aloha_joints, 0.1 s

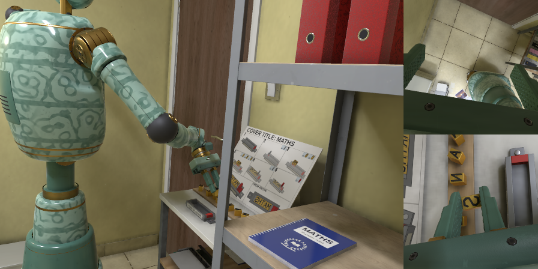R joints 26 43 -48 90 56 -125 -8, 397 -433 80, 3 -64 -76, -100 4 -8, 23. L joints 33 119 -18 134 -94 73 12, 333 391 465, 43 -3 -90, -3 -100 2, 110. Torso joints 508. Base. Camera -382 -1202 481, 66 73 -19, 75 -66 7
[0.575, 2.072, -0.312, 2.332, -1.635, 1.270, 0.203, 1.00, 0.446, 0.742, -0.841, 1.568, 0.984, -2.183, -0.140, 0.21, 0.508, 0.000, 0.000, 0.000]

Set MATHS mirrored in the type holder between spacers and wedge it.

[0.574, 2.072, -0.312, 2.331, -1.636, 1.270, 0.203, 1.00, 0.301, 0.714, -0.775, 1.724, 1.029, -2.396, 0.184, 0.12, 0.508, 0.000, 0.000, 0.000]
